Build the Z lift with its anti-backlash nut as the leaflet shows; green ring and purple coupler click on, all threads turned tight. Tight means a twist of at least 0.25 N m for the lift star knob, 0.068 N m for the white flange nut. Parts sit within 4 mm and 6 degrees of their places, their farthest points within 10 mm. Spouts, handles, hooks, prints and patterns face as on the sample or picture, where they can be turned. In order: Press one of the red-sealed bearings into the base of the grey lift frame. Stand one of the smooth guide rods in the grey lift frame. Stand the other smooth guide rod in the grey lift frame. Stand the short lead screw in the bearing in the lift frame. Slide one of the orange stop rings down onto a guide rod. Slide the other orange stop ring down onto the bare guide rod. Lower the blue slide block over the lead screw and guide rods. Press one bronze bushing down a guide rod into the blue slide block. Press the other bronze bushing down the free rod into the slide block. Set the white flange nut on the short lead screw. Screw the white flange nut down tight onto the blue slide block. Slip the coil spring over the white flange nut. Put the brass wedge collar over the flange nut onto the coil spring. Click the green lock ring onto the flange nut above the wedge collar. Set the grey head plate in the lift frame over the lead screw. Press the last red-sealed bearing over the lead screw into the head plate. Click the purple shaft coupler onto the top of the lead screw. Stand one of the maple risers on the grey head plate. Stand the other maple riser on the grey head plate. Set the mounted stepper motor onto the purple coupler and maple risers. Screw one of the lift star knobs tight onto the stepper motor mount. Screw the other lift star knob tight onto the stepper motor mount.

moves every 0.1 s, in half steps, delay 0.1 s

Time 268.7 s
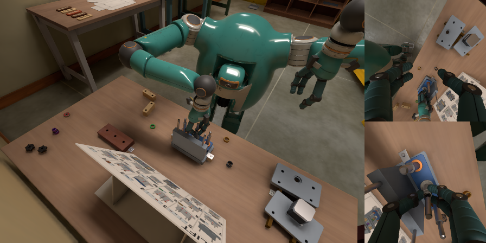C549 R526649363500600499589500545004t500491643i512513646m488511646e461588403 L601589356500600501487501401050t500534646i512467647m488467646e671554360

R497526503
R495532504503504501500
R495530504503520501500
R496530506503538501500
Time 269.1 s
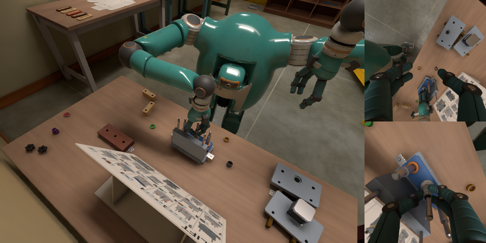C549 R526649363500600499591500540004t500491643i512513646m488511645e461588403 L602589356500600501487501401050t500534646i512467647m488467646e671554360

R496528506503546501500
R496528506503546503500
R496528506503546503500
R496528506501544502500
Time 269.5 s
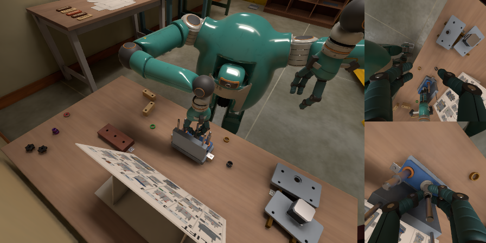C549 R525649364501600499599499511004t500491643i512513645m488511645e461589403 L601589356500600501487501401050t500534646i512467647m488467646e671554360

R495526504501528502500
R497526503503512503500
hold
hold
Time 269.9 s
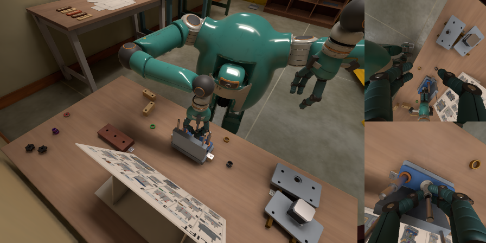C549 R525649364501600499600499491004t500491643i512513645m488511645e461590403 L601589356500600501487501401050t500534646i512467647m488467646e671554360

R497516503
R499506503t500519490i500483493m500484493
R500506500t500507497i500494498m500494498
Rt500499500i500501500m500501500
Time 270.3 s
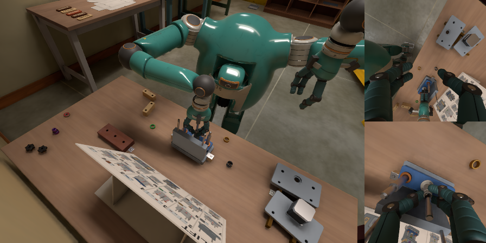C549 R525649364500600500600500490005t500491643i512513646m488511645e461589403 L601589356500600501487501401050t500534646i512467647m488467646e671554360

R501508502t500498500i500502500m500502500
Rt500497500i500502500m500503500
Rt500497500i500503500m500503500
Rm500503500
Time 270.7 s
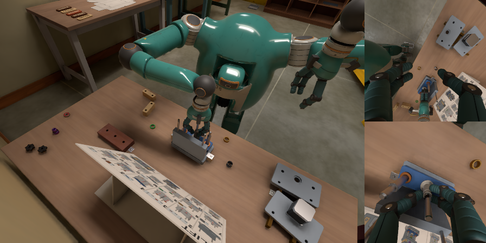C549 R525649364500600500599500490012t500487643i512517646m488514645e461590403 L601588356500600500487500401050t500534646i512467647m488467646e671554360

Rm500503500
Ri500500499
Ri500499500m500501500
Rt500498500i500500501
Rt500496501i500501501m500501501
Rt500495502i500502501m500502501
Rm500502501
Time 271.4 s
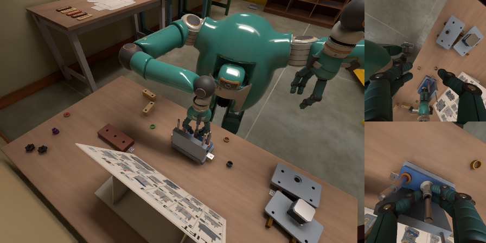C549 R525650364500600500599500490018t500483644i512518646m488518646e461590403 L601588356500600500487500401050t500534646i512467647m488467646e671554360

Rt500497501
hold
R499502498m500501500
hold
R500502500
hold
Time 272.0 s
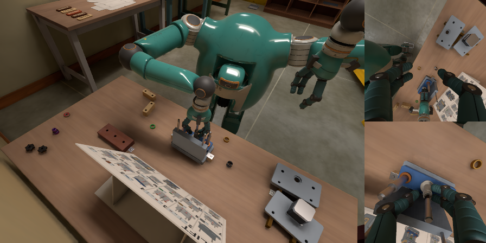C549 R525650364500600500599500490023t500479645i512519647m488520646e462590403 L601588356500600500487501401050t500534646i512467647m488467646e671554360

hold
R500478500
R500452500
R501428502
R504418500t500496500i500505500m500504500
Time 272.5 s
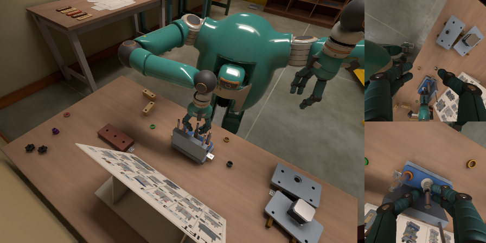C549 R525643364500600500599500490023t500479645i512519647m488520646e461587403 L601588356500600500487501401050t500534646i512467647m488467646e671554360

R519420487t500494500i500507500m500506500
R539436473500502500500
R561466458
R576492446500502500500
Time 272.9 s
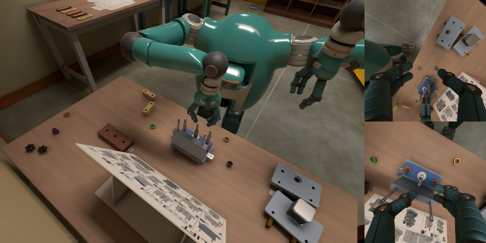C549 R533627358500600500599500489034t500474645i512526647m488525646e470577396 L601588356500600501487501401050t500534646i512467647m488467646e671554360

R581506442500504500500t500499500m500501500
R581512442
R574528447499502498500
R568546454499502498500
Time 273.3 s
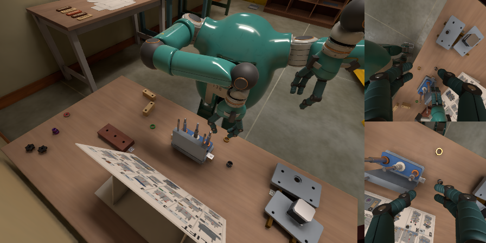C549 R551630346500600501599500487036t500473645i512526647m488526646e488578386 L601588356500600500487501401050t500534646i512467647m488467646e671554360

R556566460497504499500
R542580470
R528588479
R516586486500502500500
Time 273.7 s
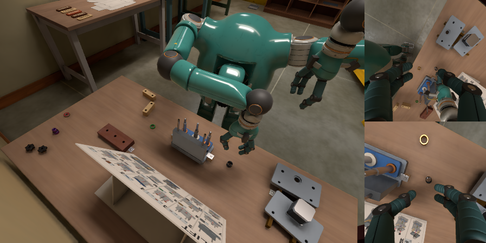C549 R560644340500600500599500485036t500473645i512526647m488526646e498584383 L601589356500600501487501401050t500534646i512467647m488467646e671554360

R508574493
R504554499497502499500
R500528500497502499500
R500510500
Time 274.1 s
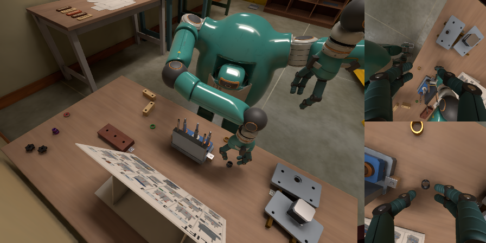C549 R562659338500600500599500484036t500473645i512526647m488526646e502593383 L601588356500600501487501401050t500534646i512467647m488467646e671554360

hold
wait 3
R498498501
hold
hold
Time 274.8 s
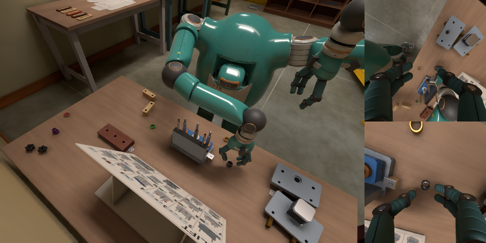C549 R562659338500600500599500484036t500473645i512526647m488526646e501593383 L601588356500600501487501401050t500534646i512467647m488467646e671554360

hold
R499522503
R500544504
R500548504
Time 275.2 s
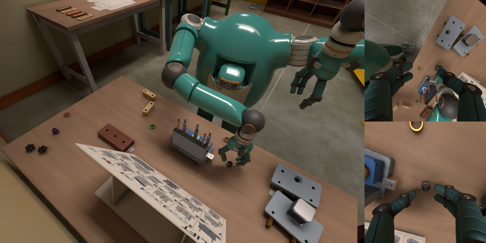C549 R562662339500600500599500484036t500473645i512526647m488526646e501594383 L601588356500600501487501401050t500534646i512467647m488467646e671554360

R501536502
R500518500
R500506500
hold
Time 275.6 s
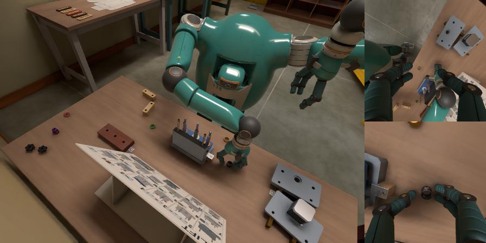C549 R562668339500600500599500484036t500473645i512526647m488526646e502599383 L601588356500600501487501401050t500534646i512467647m488467646e671554360

hold
Rt500505500i500495500m500495500
hold
Ri500495500
Rt500505500i500495500m500495500
Ri500495500m500495500
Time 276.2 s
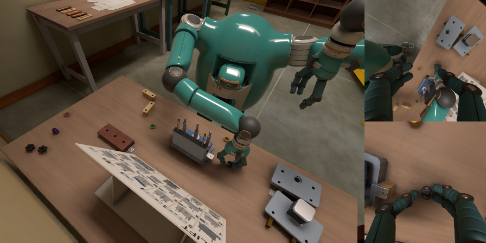C549 R562668339500600500599500484027t500478645i512521647m488521646e502599383 L601588356500600501487501401050t500534646i512467647m488467646e671554360

Rt500504500i500495500m500495500
Rt500504500i500495500m500495500
Rt500504500i500495500m500495500
Rt500499500i500497500m500498500
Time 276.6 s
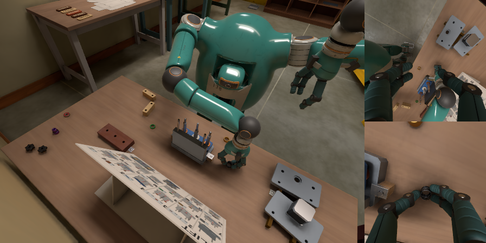C549 R562668339500600500599500484017t500482646i512516647m488516647e502599383 L601588356500600501487501401050t500534646i512467647m488467646e671554360

Rt500503499i500497499m500498499
Rt500507497i500496498m500496498
Rt500510496i500494497m500495497
Rm500495498
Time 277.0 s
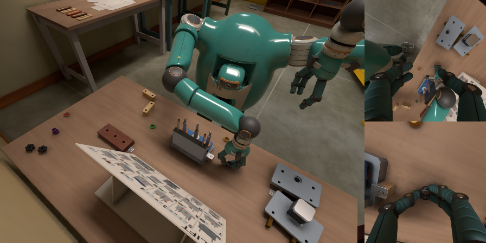C549 R562668339500600500599500484015t500483645i512515647m488515646e502599383 L601589356500600501487501401050t500534646i512467647m488467646e671554360

Ri500494498m500494498
hold
Rt500508498
hold
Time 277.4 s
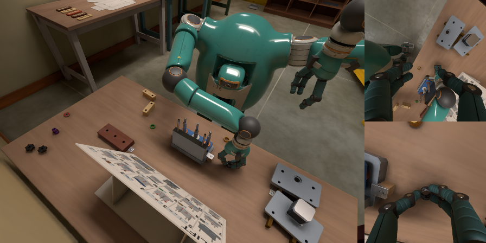C549 R562668339500600500599500484015t500483645i512515646m488515646e502599383 L601588356500600501487501401050t500534646i512467647m488467646e671554360

R500492500
R500480500
R500462500500498500500
R499444503500496500500
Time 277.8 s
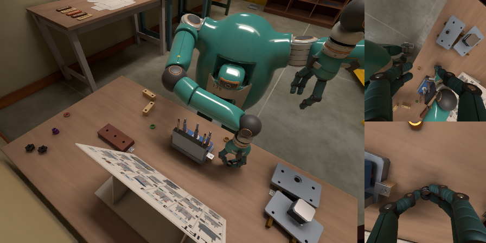C549 R562664339500600500599500484014t500483645i512515647m488515646e501596383 L601588356500600501487501401050t500534646i512467647m488467646e671554360

R493426505500494500500
R486412509501494502500
R477406517501494502500
R465406526500492500500
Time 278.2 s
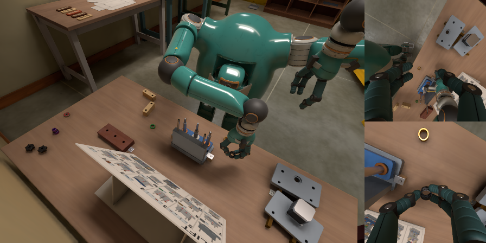C549 R560648341500600500599500488014t500483645i512515647m488515646e499589383 L601588356500600501487501401050t500534646i512467647m488467646e671554360

R453418534502492499500
R441432541502492499500
R431446549502492499500
R424456554501494502500
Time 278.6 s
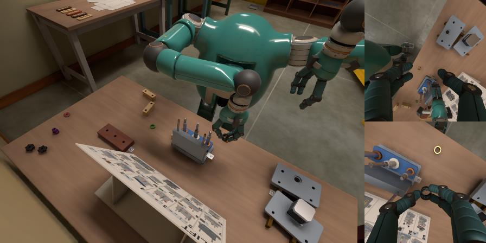C549 R546629350500600500600500495014t500483645i512515647m488515646e482578389 L601589356500600501487501401050t500534646i512467647m488467646e671554360

R422468554501494502500
R420474555502494499500
R434488546502494499500
R454510532503494501500
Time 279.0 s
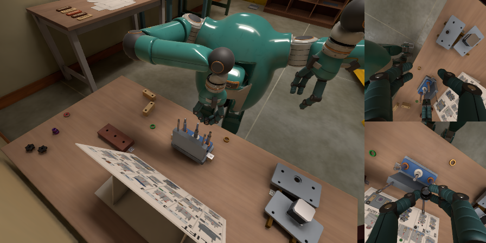C549 R531624360500600499600500499014t500483645i512515647m488515646e469575397 L601588356500600501487501401050t500534646i512467647m488467646e671554360

R475518518
R491512505
hold
hold
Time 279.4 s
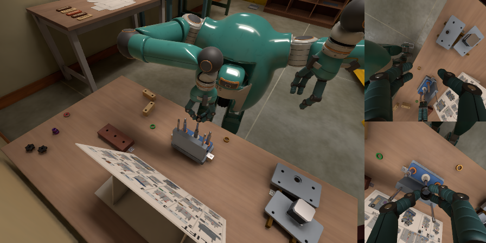C549 R526626364500600500600500501014t500483645i512515647m488515646e463577402 L601589356500600501487501401050t500534646i512467647m488467646e671554360

R500500500
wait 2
R498520501
R496540501
R496552501
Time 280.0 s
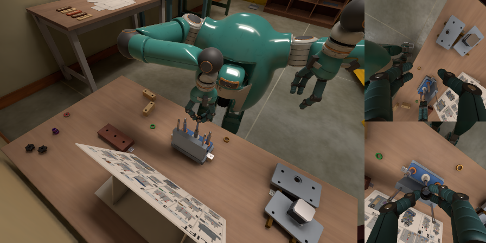C549 R526629364500600501600500501014t500483645i512515647m488515646e462579402 L601588356500600501487501401050t500534646i512467647m488467646e671554360

R500552500
R502550499
R502542499
R500524500
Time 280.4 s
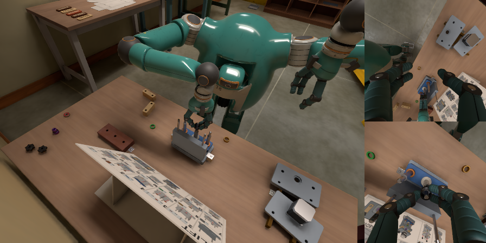C549 R526640364500600501600500501014t500483645i512515647m488515646e462585402 L601589356500600501487501401050t500534646i512467647m488467646e671554360

hold
hold
R500500500
R500504500
R500510500
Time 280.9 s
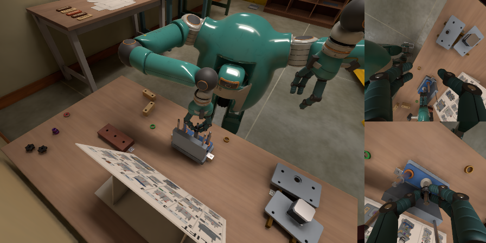C549 R526642364500600501600500501014t500483645i512515647m488515646e462586402 L601588356500600501487501401050t500534646i512467647m488467646e671554360

R500512500
R500510500
R500510500
R500512500
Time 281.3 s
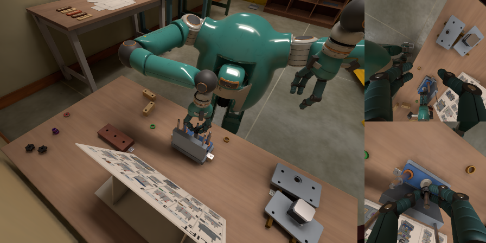C549 R526645364500600500600500501014t500483645i512515647m488515646e462587402 L601588356500600501487501401050t500534646i512467647m488467646e671554360

R500512500
R500510500
R500510500
R500510500
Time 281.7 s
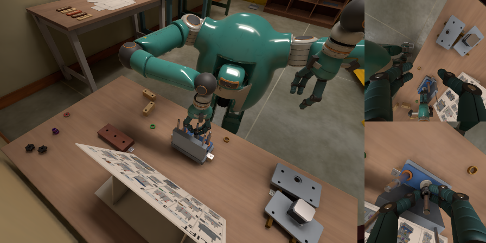C549 R526647364500600501600500501014t500483645i512515647m488515646e462589402 L601588356500600501487501401050t500534646i512467647m488467646e671554360

R500510500
R499510498
R499512498
R500512500
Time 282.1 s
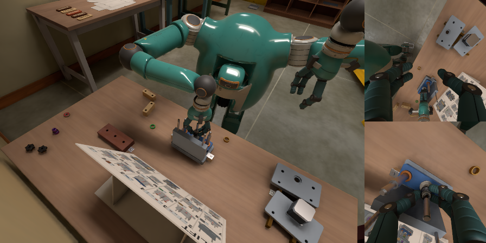C549 R526649364500600501600500501014t500483645i512515647m488515646e462590402 L601588356500600501487501401050t500534646i512467647m488467646e671554360

R500510500
R500510500
R500512500
R500512500
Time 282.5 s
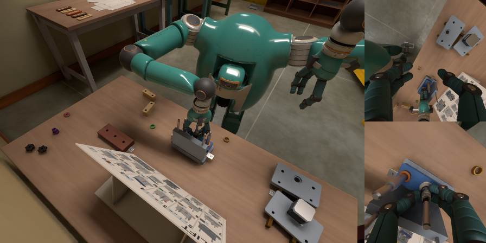C549 R526652364500600500600500501014t500483645i512515647m488515646e462591402 L601588356500600501487501401050t500534646i512467647m488467646e671554360

R500510500
R500508500
R500500500
hold
